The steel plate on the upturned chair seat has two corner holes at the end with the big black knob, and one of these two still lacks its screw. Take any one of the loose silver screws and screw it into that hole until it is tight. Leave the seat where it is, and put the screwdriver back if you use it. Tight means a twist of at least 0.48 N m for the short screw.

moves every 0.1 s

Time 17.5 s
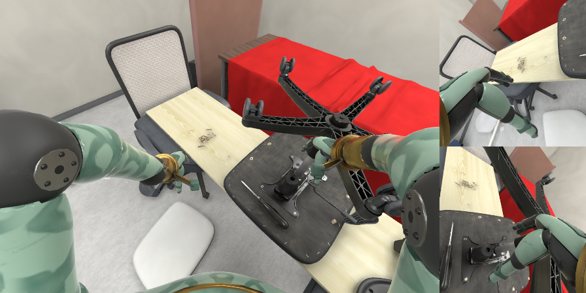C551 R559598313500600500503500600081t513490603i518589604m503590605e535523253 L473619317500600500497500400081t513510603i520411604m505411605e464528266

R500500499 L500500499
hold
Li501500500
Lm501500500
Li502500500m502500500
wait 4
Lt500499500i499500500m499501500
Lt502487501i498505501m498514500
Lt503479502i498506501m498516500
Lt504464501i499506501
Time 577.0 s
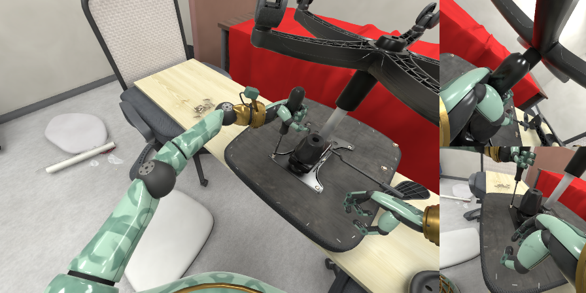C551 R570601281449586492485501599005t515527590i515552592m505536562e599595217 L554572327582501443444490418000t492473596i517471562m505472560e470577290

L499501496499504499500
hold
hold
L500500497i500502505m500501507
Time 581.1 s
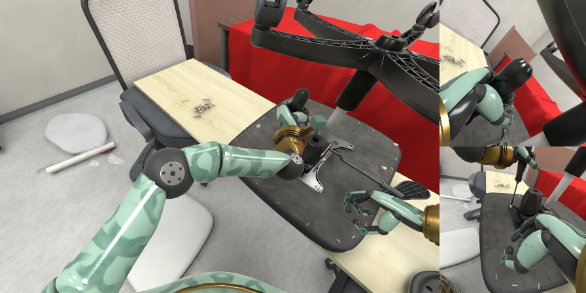C551 R570601281449586492485501599005t515527590i515552592m505536562e599595217 L555572340582500557557491418000t492473596i516474572m505473571e482558282

Li500499494m500500491
Li500499494m500499492
Li499499493m500499492
Li499499493m500498492
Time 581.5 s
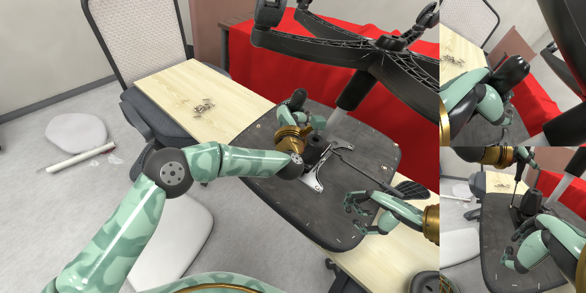C551 R570601281449586492485501599005t515527590i515552592m505536562e599595217 L555572340582500557557491418000t492473596i516473564m505473561e482558282

Li499498493m500498493
hold
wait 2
L499500499
L499500500
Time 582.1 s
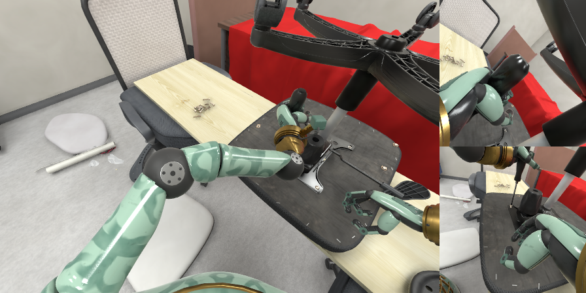C551 R570601281449586492485501599005t515527590i515552592m505536562e599595217 L555571340582500557557491418000t492473596i516472562m505473559e482558282

hold
hold
L500500497500507499500
L501500495500515499500
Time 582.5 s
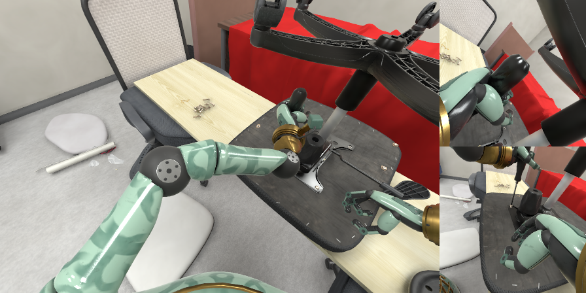C551 R570601281449586492485501599005t515527590i515552592m505536562e599595217 L555572340586500551551491414000t492473596i515472562m505473559e481558283

L501501493500523499500
L502501490500529499500
L501501488500532499500
L501501488500534499500
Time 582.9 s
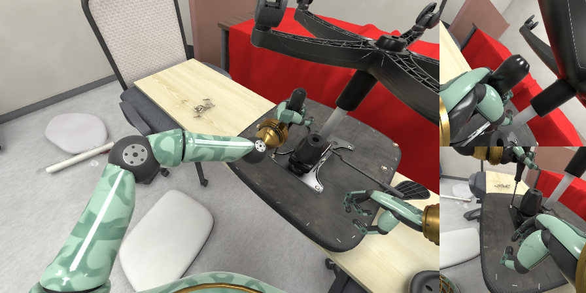C551 R570601281449586492485501599005t515527590i515552592m505536562e599595217 L557571335600500510510490401000t492473596i515472562m505473559e468557288

L500501488500534500500
L497501488500533500500
L495501489500533500500
L493502492500531500500
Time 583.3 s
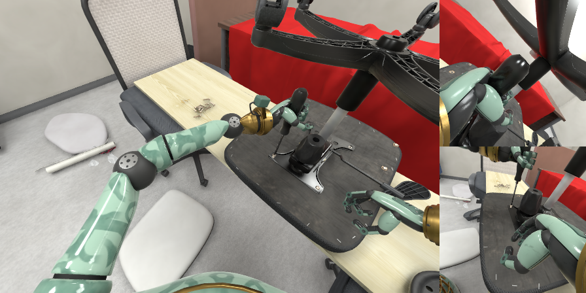C551 R571601281449586492485501599005t515527590i515552592m505536562e599595217 L556572328592502461461490408000t492473596i515472562m505473559e462573291

L493502493500525499500
L495501493499519498500
L497501495499511498500
hold
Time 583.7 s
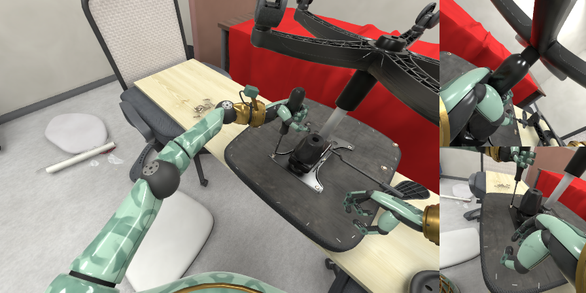C551 R570601281449586492485501599005t515527590i515552592m505536562e599595217 L554572326580501440441490420000t492473596i516472562m505473559e473576290

hold
hold
Li500502506m500500509
Li500501506m500498511
Li500501506m500496513
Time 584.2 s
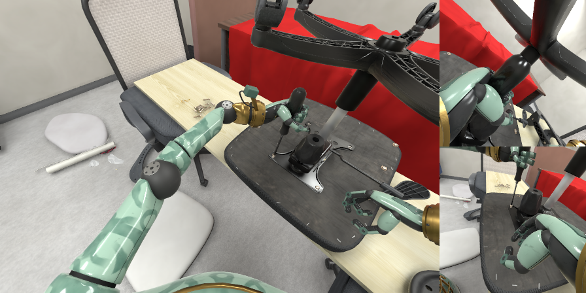C551 R570601281449586492485501599005t515527590i515552592m505536562e599595217 L554572326580501440441490420000t492473596i516473566m505473566e473576289

Li500500507m500497511
Li500501506m500502505
Li500501504m500503500
Li501500500m500502496
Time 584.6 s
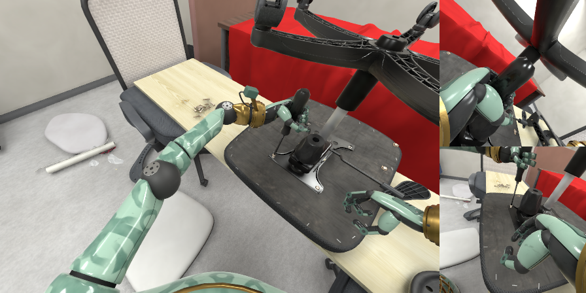C551 R570601281449586492485501599005t515527590i515552592m505536562e599595217 L554572326580500440441490420000t492473596i516474573m505472575e473576289

hold
hold
hold
L498500497
L497500496
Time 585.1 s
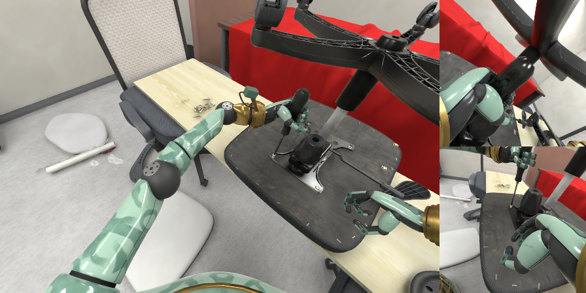C551 R570601281449586492485501599005t515527590i515552592m505536562e599595217 L554572326580500440441490420000t492473596i516474572m505473571e473576289

hold
hold
hold
L501499500500491500500
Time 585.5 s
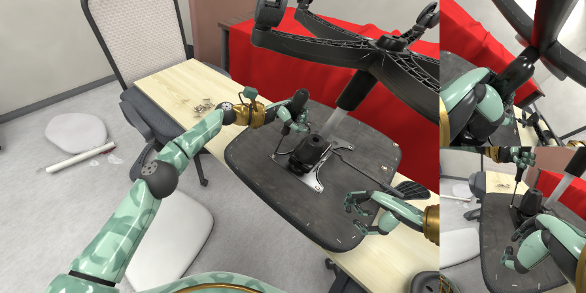C551 R570601281449586492485501599005t515527590i515552592m505536562e599595217 L554572326582500442442490419000t492473596i516474572m505473571e471577289

L502499503500481500500
L502498505500473500500
L504497506500467500500
L504498507500463499500e510445491
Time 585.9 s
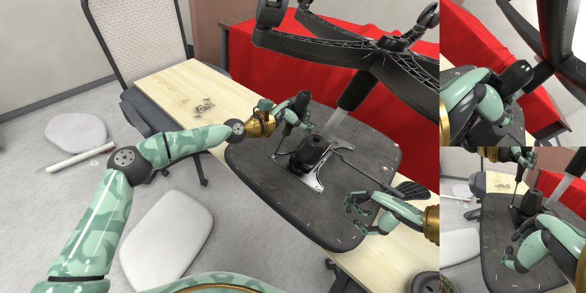C551 R570601281449586492485501599005t515527590i515552592m505536562e600595217 L557571330598500481482490402000t492473596i516474572m505473571e461569291

L500499512501460499500e530451483
L496501515501458501500
L495500514501458500500
L496500510500465500500e539507486
